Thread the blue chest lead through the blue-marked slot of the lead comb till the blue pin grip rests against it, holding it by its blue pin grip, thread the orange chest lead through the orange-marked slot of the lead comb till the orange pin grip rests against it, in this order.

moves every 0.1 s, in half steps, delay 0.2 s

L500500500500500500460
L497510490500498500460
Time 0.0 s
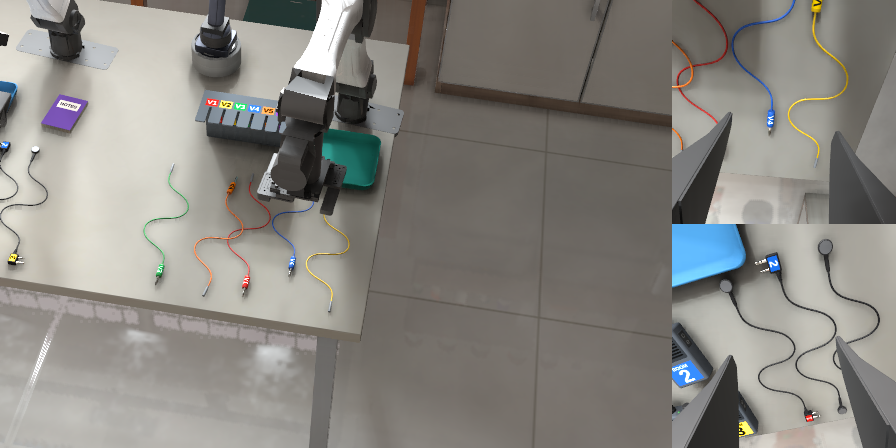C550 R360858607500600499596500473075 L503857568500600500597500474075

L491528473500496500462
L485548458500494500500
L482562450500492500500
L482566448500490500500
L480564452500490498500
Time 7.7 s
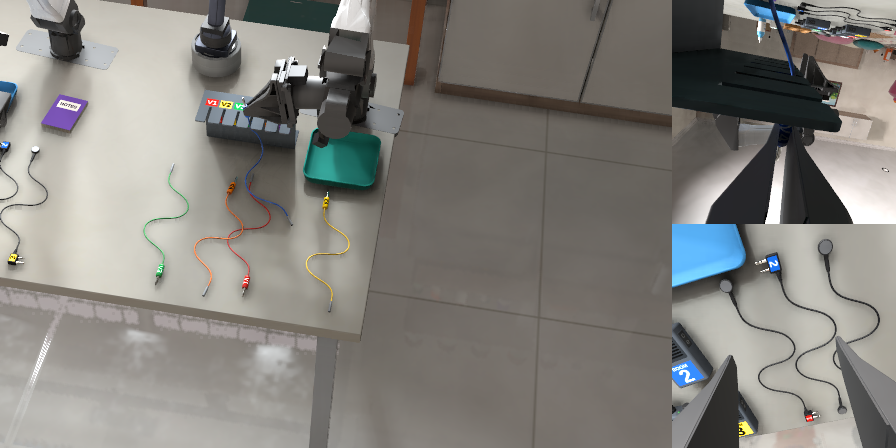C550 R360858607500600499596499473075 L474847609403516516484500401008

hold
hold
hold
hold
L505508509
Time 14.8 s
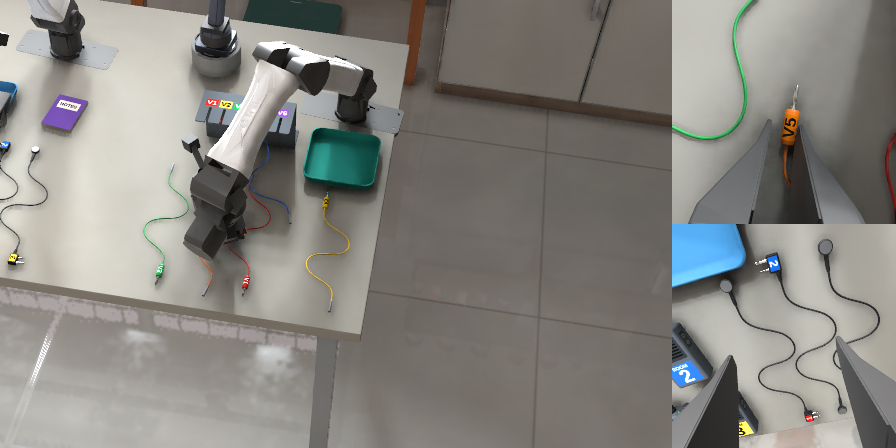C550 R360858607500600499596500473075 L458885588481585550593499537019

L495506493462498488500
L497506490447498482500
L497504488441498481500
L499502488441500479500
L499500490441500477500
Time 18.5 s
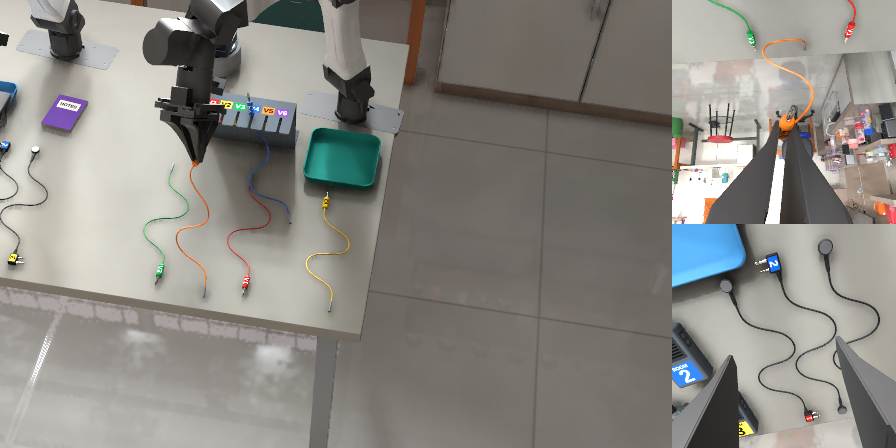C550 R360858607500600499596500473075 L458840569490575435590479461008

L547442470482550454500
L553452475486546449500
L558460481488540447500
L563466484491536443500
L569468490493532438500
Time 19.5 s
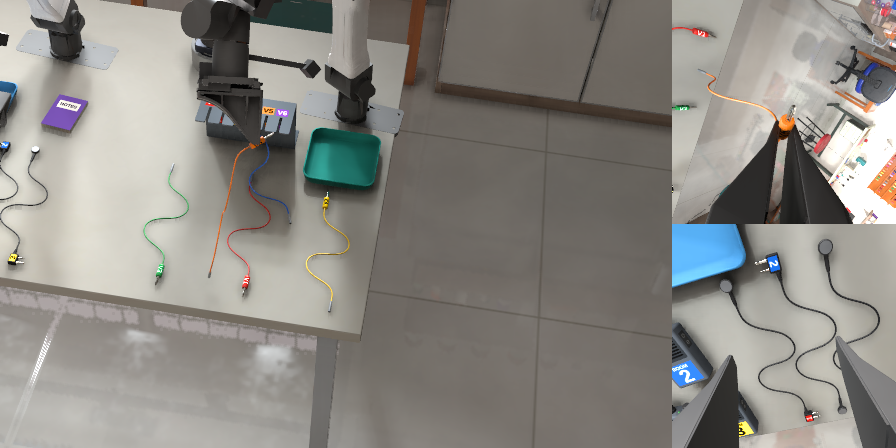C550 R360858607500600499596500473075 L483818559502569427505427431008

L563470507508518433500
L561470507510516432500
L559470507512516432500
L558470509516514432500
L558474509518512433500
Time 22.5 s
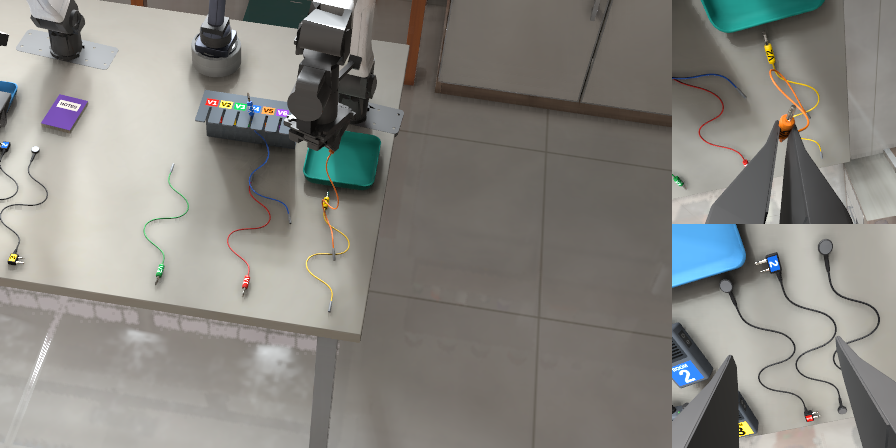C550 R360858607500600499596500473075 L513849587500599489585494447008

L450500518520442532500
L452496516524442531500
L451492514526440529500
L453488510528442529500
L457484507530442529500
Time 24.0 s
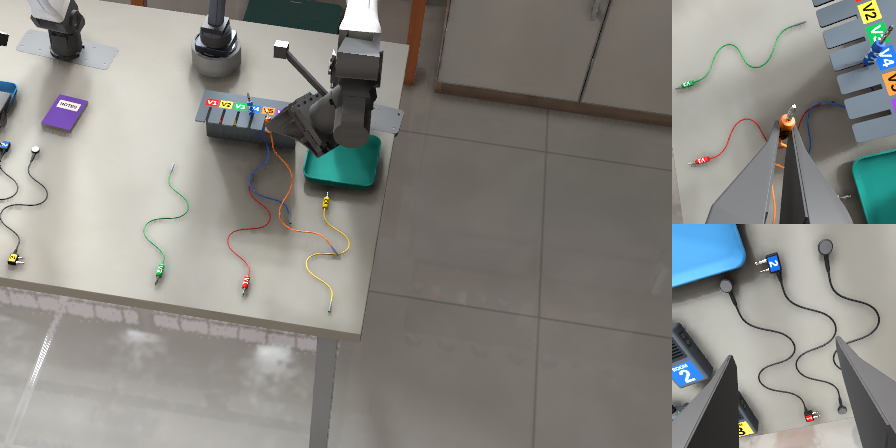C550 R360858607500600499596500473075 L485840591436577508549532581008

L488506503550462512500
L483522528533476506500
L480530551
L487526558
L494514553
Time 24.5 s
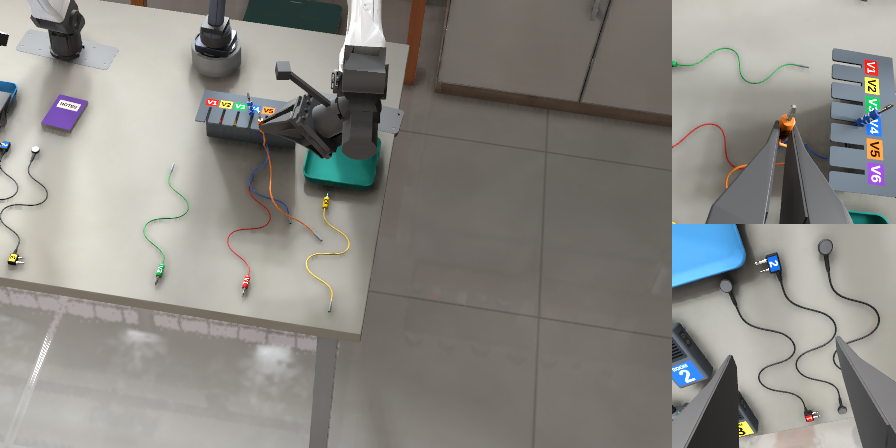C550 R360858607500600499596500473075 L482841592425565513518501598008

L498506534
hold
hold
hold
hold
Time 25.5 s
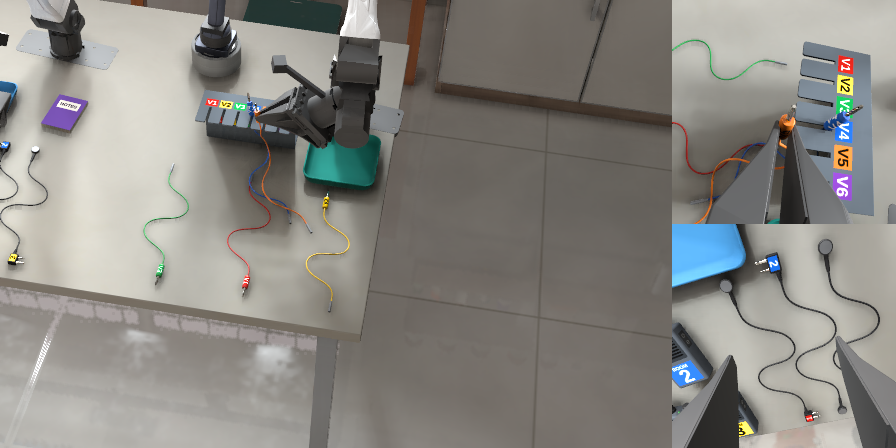C550 R360858607500600499596500473075 L481846602425565513517500599008

L506504534500500500500
L504502532
L503504528
L502504520
hold
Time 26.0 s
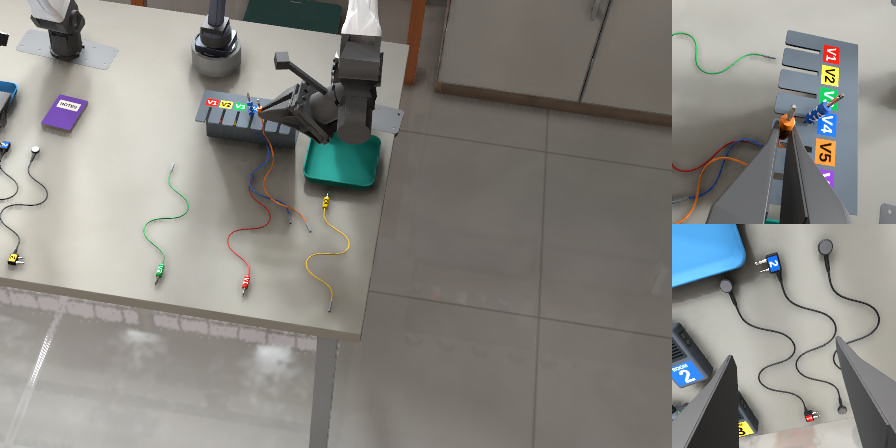C550 R360858607500600499596500473075 L482849608425565512516500599008

hold
hold
hold
L505504509
L510508517500500500500
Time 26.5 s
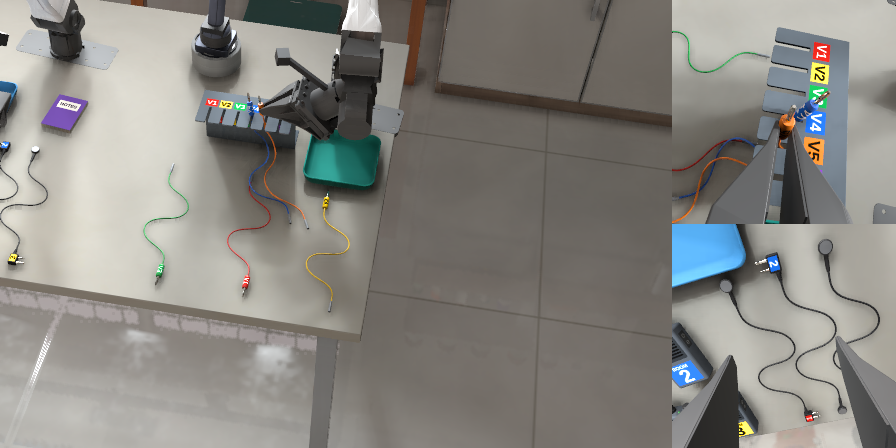C550 R360858607500600499596500473075 L482849610425565512516500599008

L510514519
L508520513498500500500
L505522509
L503520506
hold
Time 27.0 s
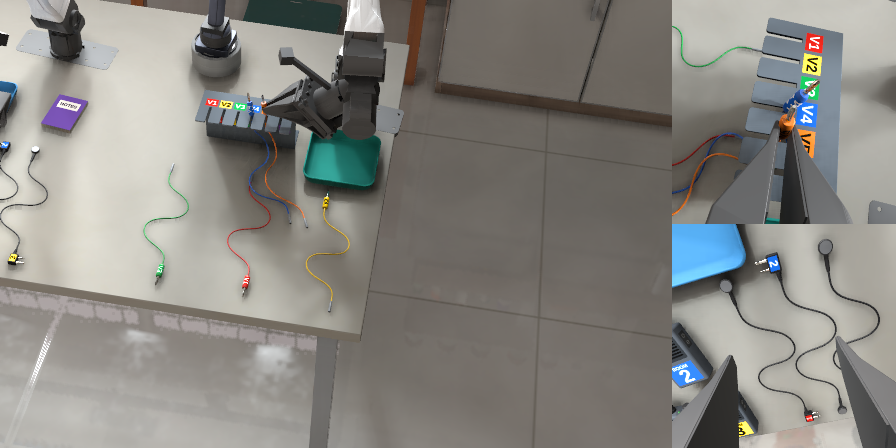C550 R360858607500600499596500473075 L483851613425565512516500599008

L502506500500500500514
hold
hold
hold
L502500500
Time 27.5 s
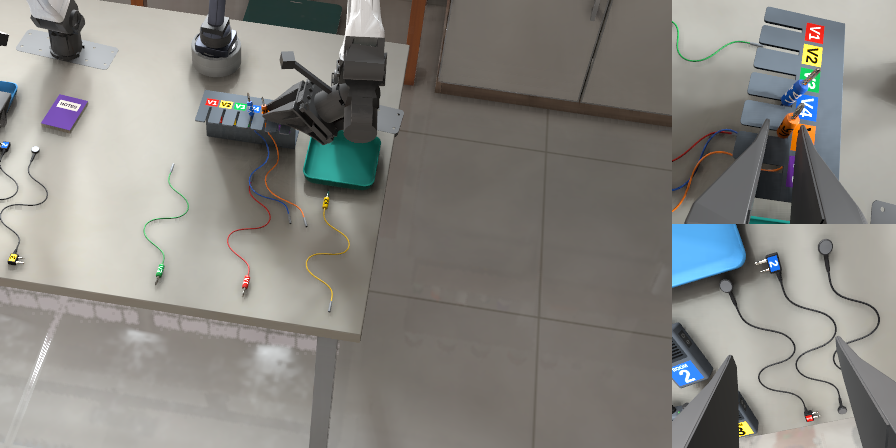C550 R360858607500600499596500473075 L484854613425565512516500599022

L510490499
L522476495
L531458490498500500500
L534444484496500498500
L532444466488496497500
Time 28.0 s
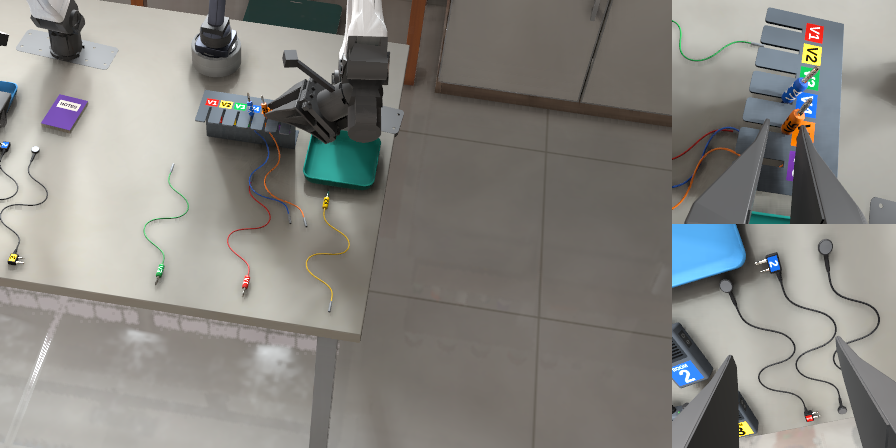C550 R360858607500600499596500473075 L485852613424564512515500599022

L528450448479492496500
L523460443475492495500
L520466451477494495500
L514480468486496498500
hold
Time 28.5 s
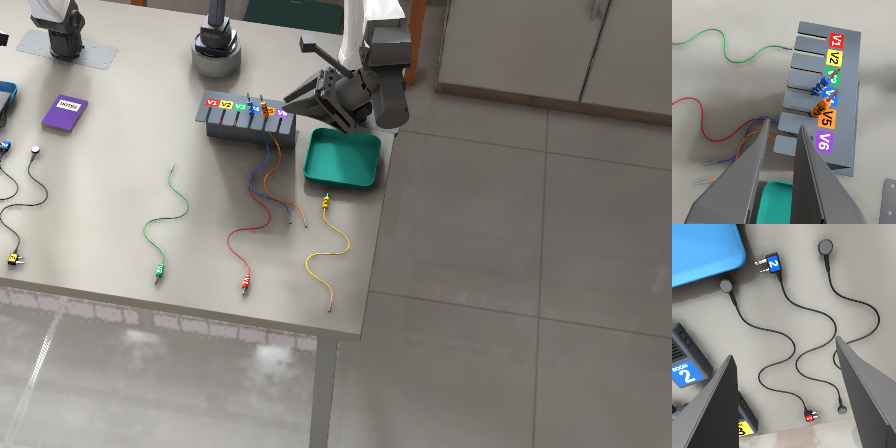C550 R360858607500600499596500473075 L492840604425566501511511599022

L502498496
hold
hold
hold
hold
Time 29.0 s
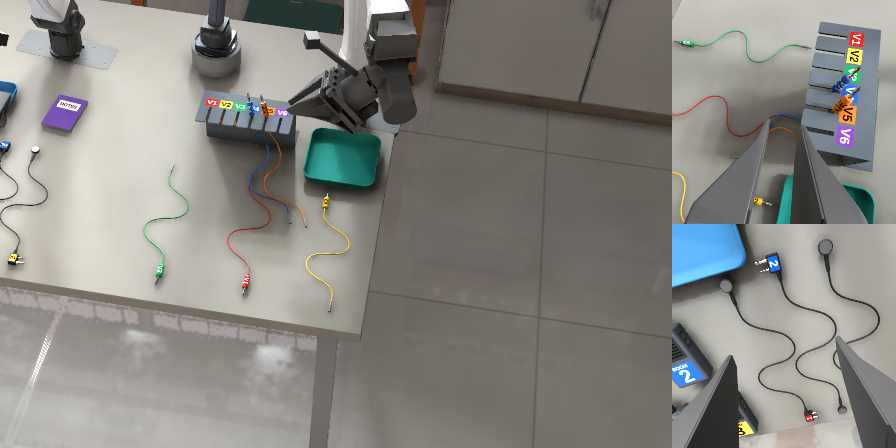C550 R360858607500600499596500473075 L494837600426567496509517598022

hold
hold
hold
hold
hold
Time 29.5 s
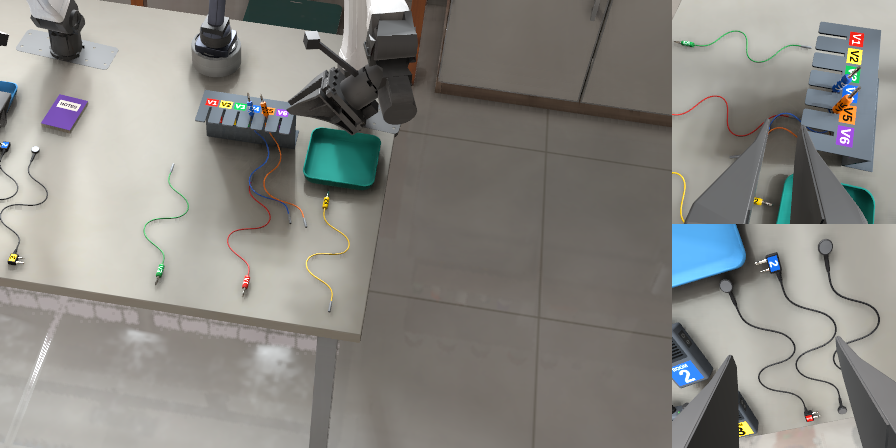C550 R360858607500600499596500473075 L494837600426567496509517598022

hold
hold
hold
hold
hold
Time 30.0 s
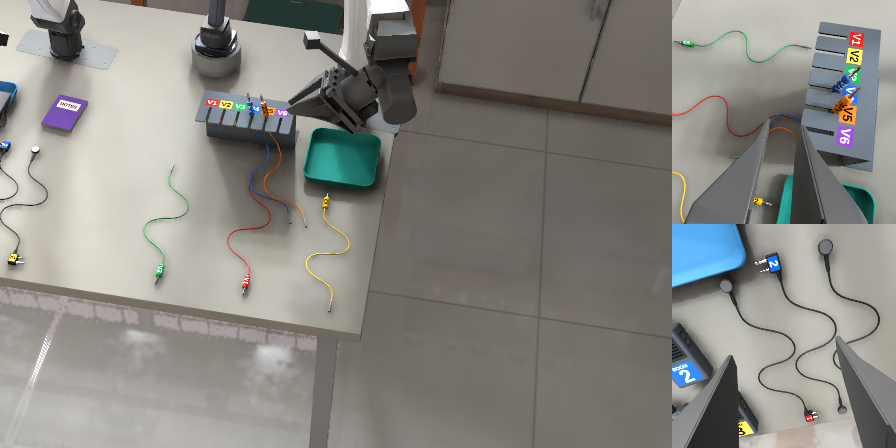C550 R360858607500600499596500473075 L494837600426567496509517598022

done
